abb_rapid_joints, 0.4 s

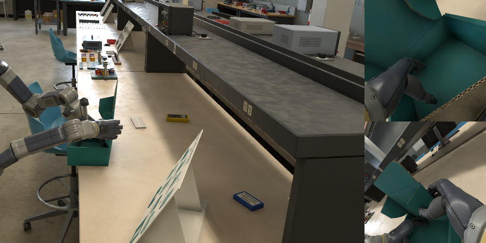R joints 73 38 -65 93 92 -51 28, 549 -213 1051, 21 94 -26, 97 -22 -3, 26, tips 14 23 124, 21 64 125, 4 64 125, -12 65 122, -27 63 109. L joints -1 42 -54 85 14 -82 36, 496 -76 899, -4 2 -100, -93 36 4, 94, tips 15 8 124, 21 -101 126, 4 -102 125, -12 -101 121, -28 -99 105. Torso joints 606. Base. Camera 278 -1758 1623, 33 88 -33, 94 -33 7
T_ROB_R: MoveAbsJ [73.4,38.5,-64.7,92.8,92.3,-51.2,28.1], vmax, fine, tool0;
T_ROB_R: g_MoveTo 25.7;
T_ROB_R: Set_thumb [13.7,23.2,124.1];
T_ROB_R: Set_index [20.8,63.6,124.8];
T_ROB_R: Set_middle [3.9,64.2,124.7];
T_ROB_R: Set_ring [-12.4,65.3,121.7];
T_ROB_R: Set_little [-27.3,63.3,109.0];
T_ROB_L: MoveAbsJ [-1.4,42.3,-53.8,84.7,14.0,-81.5,36.4], vmax, fine, tool0;
T_ROB_L: g_MoveTo 94.0;
T_ROB_L: Set_thumb [14.8,7.6,124.2];
T_ROB_L: Set_index [20.9,-100.9,125.5];
T_ROB_L: Set_middle [4.2,-101.8,124.7];
T_ROB_L: Set_ring [-12.4,-101.2,121.3];
T_ROB_L: Set_little [-27.7,-98.6,104.9];
Set_torso [606.2];
Set_base [0.0,0.0,0.0];

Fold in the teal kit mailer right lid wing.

T_ROB_R: MoveAbsJ [72.8,38.6,-64.7,92.6,91.4,-50.1,29.0], vmax, fine, tool0;
T_ROB_R: g_MoveTo 5.1;
T_ROB_R: Set_thumb [14.6,31.4,122.7];
T_ROB_R: Set_index [20.8,58.0,123.9];
T_ROB_R: Set_middle [3.9,59.5,124.7];
T_ROB_R: Set_ring [-12.4,63.9,121.7];
T_ROB_R: Set_little [-27.3,60.3,109.0];
T_ROB_L: MoveAbsJ [-2.1,42.7,-53.3,81.9,16.6,-82.1,35.5], vmax, fine, tool0;
T_ROB_L: g_MoveTo 94.3;
T_ROB_L: Set_thumb [15.3,8.2,124.4];
T_ROB_L: Set_middle [4.8,-103.2,126.7];
T_ROB_L: Set_ring [-12.4,-101.3,121.3];
